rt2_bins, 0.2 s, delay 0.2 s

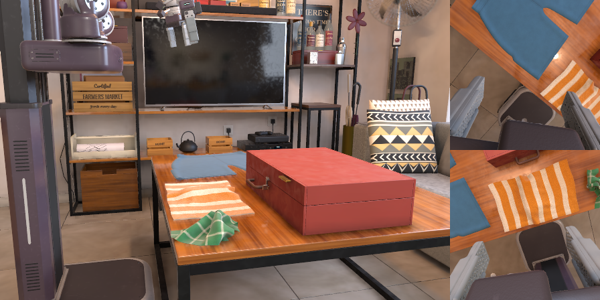R 392 -1 561, 20 -2 -98, -14 -99 -1, 94. L 397 392 580, 17 10 -98, 50 -87 0, 94. Base. Camera 169 -1345 423, 24 95 -18, 97 -24 0

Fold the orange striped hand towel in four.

0 128 128 114 128 128 128 0 129 128 114 128 128 128 0 128 128 128
